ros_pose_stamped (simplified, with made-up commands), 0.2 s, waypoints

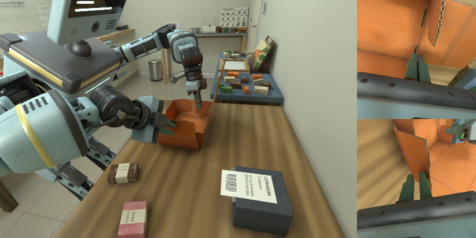R 519 -186 128, 38 65 -66, 4 70 71, 12. L 566 112 57, 17 -1 -99, 7 100 0, 2. Base. Camera 660 -635 438, -21 83 -51, 97 22 -5
right_pose: {position: {x: 0.5192, y: -0.1856, z: 0.1276}, orientation: {x: 0.091, y: 0.907, z: 0.373, w: 0.172}}
right_gripper: {position: 0.0124}
left_pose: {position: {x: 0.5656, y: 0.1119, z: 0.0567}, orientation: {x: 0.033, y: 0.996, z: -0.004, w: 0.086}}
left_gripper: {position: 0.0021}
base: {forward: 0.0000, left: 0.0000, turn_left: 0.000}

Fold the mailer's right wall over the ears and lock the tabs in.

right_pose: {position: {x: 0.5222, y: -0.1388, z: 0.1346}, orientation: {x: 0.085, y: 0.920, z: 0.340, w: 0.175}}
left_pose: {position: {x: 0.5655, y: 0.1108, z: 0.0550}, orientation: {x: 0.036, y: 0.996, z: -0.007, w: 0.087}}
left_gripper: {position: 0.0000}
base: {forward: 0.0001, left: 0.0003, turn_left: 0.001}
